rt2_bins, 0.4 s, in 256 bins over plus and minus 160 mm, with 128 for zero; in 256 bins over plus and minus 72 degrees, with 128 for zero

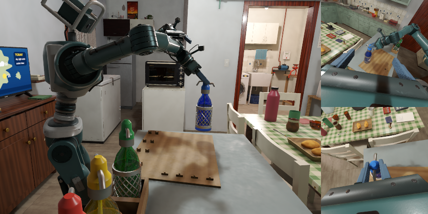R 605 -287 304, 67 -23 -71, -32 -95 0, 27. L 597 -9 499, -4 -93 -37, -100 4 0, 110. Base. Camera 37 -1167 421, 35 91 -23, 93 -36 2

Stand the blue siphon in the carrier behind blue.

0 81 77 129 128 129 112 219 128 128 128 128 128 128 0 128 128 128
